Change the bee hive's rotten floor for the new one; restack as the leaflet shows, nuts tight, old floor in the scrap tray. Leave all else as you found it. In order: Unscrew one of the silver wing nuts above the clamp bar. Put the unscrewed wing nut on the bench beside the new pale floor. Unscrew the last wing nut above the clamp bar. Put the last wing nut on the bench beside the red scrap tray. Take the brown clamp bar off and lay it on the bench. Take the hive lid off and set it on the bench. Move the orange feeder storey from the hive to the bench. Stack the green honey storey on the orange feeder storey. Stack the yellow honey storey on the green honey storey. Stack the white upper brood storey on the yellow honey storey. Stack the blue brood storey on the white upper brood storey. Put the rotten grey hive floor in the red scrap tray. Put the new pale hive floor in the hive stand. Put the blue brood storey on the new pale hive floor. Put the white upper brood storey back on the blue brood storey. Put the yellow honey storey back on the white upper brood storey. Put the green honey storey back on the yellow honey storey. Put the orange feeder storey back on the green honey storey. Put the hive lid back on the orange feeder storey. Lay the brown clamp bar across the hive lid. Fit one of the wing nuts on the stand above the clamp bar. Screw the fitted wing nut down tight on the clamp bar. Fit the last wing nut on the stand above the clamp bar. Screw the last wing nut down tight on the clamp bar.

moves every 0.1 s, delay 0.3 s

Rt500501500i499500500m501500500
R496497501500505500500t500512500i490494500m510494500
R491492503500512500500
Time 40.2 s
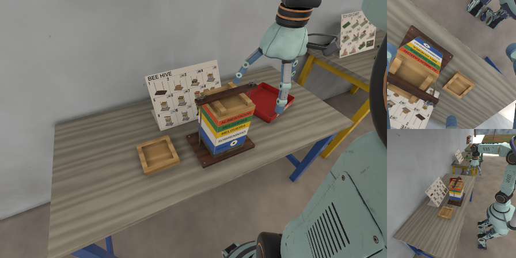C547 R546570350500600500415500447142t500418647i571541647m429541647e534508264

R478492507500516500500t500511500i491495500m509495500
R462497513500518500500t500507499i491495499m509495499
R451502517500518501500t500506500i491495500m509495500
R448505518500519501500t500505500i491495500m509495500
R458506514500519501500t500506500i490494500m510494500
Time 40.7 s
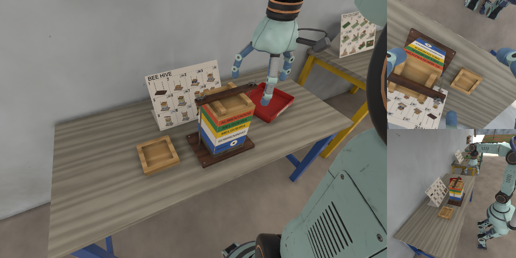C547 R536567353501600500406501466120t500432647i559534647m441534647e534508267

R472508509501519501500t500507500i490494500m510494500
R486507504501514501500t500508500i490494500m510494500
Rt500508500i490494500m510494500
R499500500500501501500t500508500i490494500m510494500
R500500500t500508500i490494500m510494500
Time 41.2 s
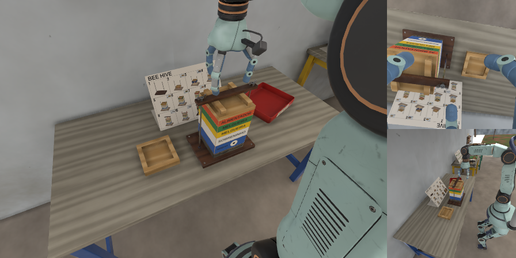C547 R517571360501600500400501499091t500442647i544526647m456526647e534509274

Rt500508500i495497500m505497500
Rt500511500i495497500m505497500
Rt500512500i496498500m504498500
Rt500505500i498499500m502499500
Rt500508498i486492496m514492496
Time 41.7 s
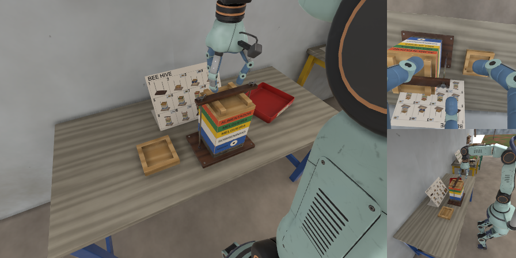C547 R517571360500600500400500500066t500455647i533519647m467519647e534509274

Rt500502499i498499499m502499499
Rt500511497i488493496m512493496 B499497500
Rt500501501i506503502m494503502 B497492500
B496486500
B494480500
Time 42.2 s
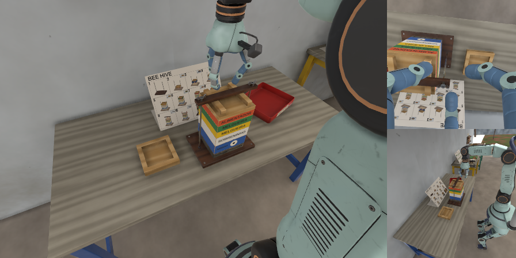C547 R517571360500600500400500500045t500465645i525514645m475514645e534509274

B493475500
R501500501i501501500m499501500 B491471500
B490469500
B490467500
B489465500
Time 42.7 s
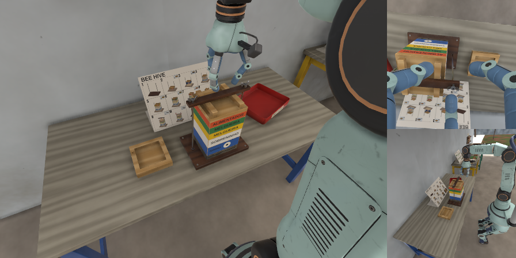C547 R517571360500600500400500500053t500465647i530517647m470517647e534509274

B489464500
B490465500
B490467500
B491470500
B492473500
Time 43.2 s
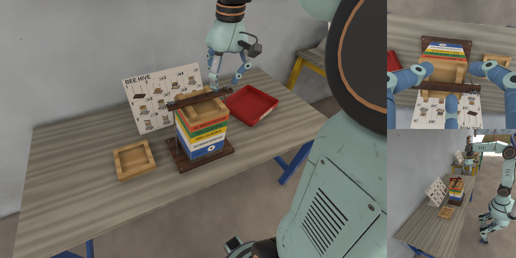C547 R517571360500600500400500500053t500465647i530517647m470517647e533509274

B493477500
B494482500
B496488500
B498494500
hold
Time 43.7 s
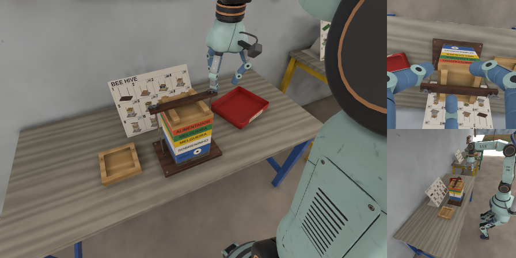C547 R517571360500600500400500500053t500465647i530517647m470517647e533509274

hold
hold
hold
hold
R487501504500507500500
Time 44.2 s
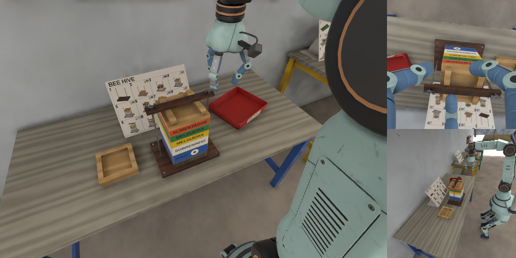C547 R517571360500600500400500500053t500465647i530517647m470517647e534509274

R473504509500515500500
R460513514500522500500
R451522517500527500500
R447526518500528501500
R446527518500529501500
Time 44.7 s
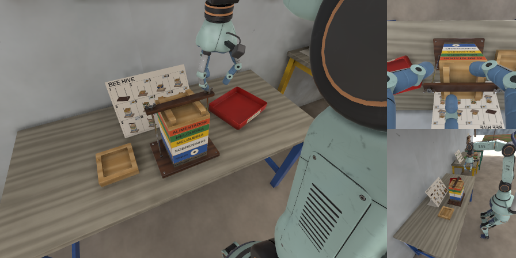C547 R507574363501600500402501520053t500465647i530517647m470517647e531510280

R446527518501530501500
R446528519501531501500
R447527518500531501500
R450526517500530502500
R460523513501524502500
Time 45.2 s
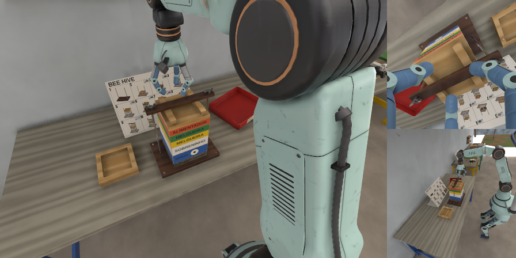C547 R478588373501600500427501569053t500465647i530517647m470517647e519519297

R473519509501516501500
R487511505501509501500
R496504502
hold
hold
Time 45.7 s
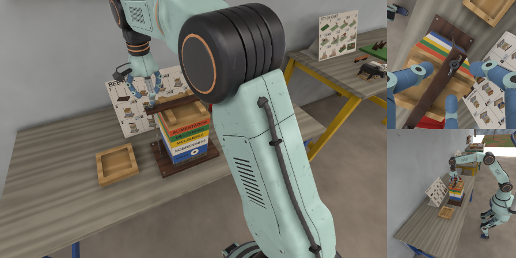C547 R460599379501600500458500591053t500465647i530517647m470517647e508529308

R499507502
R498514504500499500500
R497517505
R498517505
R498515504
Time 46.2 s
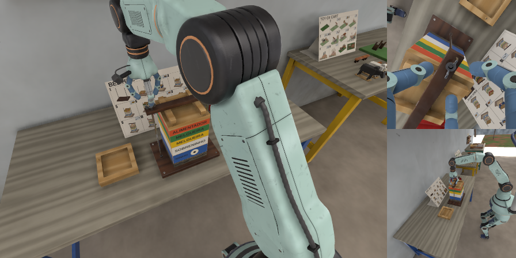C547 R459602380500600500458500591053t500465647i530517647m470517647e508529309

R499514505
R505508510
R509502517500501500500
R505500520500502500500
R497501520500503500500
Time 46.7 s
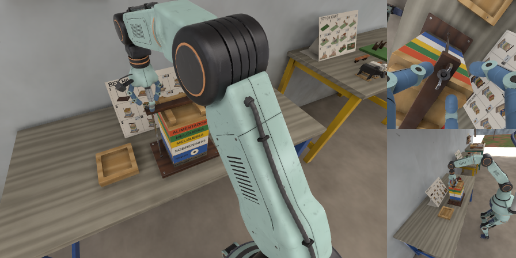C547 R459609384500600500458500591053t500465647i530517647m470517647e506533312

R484500515500503500500
R476500508500503500500
R475500492500503501500t500505499
R482501477501503500500
R500500472501503500500
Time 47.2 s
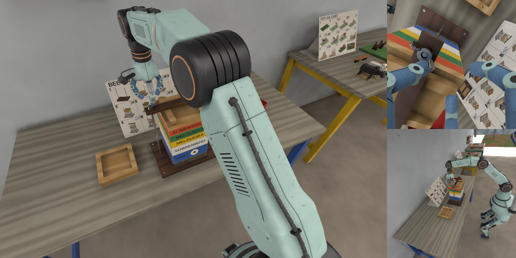C547 R455609392500600499462501592054t500464647i530517647m470517647e501542319

R518499477500503500500t500498501
R527499494500503501500t500496501
R527500511500503500500t500496501
R515500524500503500500t500496501
R499500529500503500500
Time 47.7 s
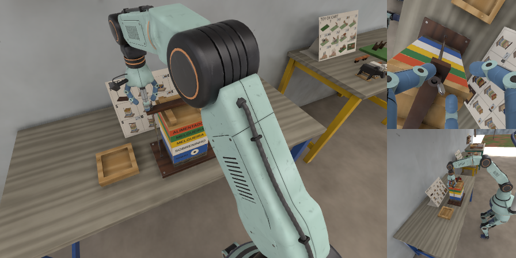C547 R458609383500600500467500594051t500468646i530517647m470517647e506533312

R483500520500503500500
R474500506500503500500
R475500488500503500500t500505499
R484500475500503500500t500503499
R503500472500503500500
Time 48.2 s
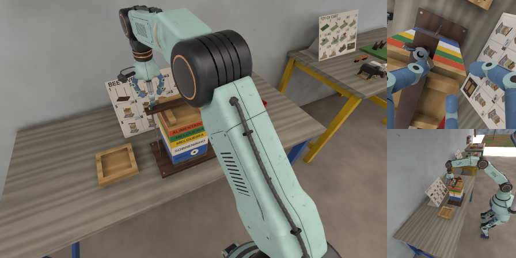C547 R456609393500600500472500596055t500463647i530517647m470517647e502541319

R520500479500503500500
R528500496500503500500
R526499513500503500500t500497501
R512500525500503500500
R496500528500503500500t500499500
